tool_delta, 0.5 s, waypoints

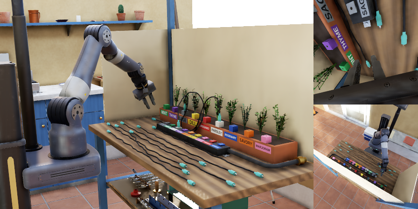R -46 385 2044, 30 87 39, -80 46 -40, 26. Base. Camera 505, -1 19 98, 100 4 0

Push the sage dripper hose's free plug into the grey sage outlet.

R439466566490466557500
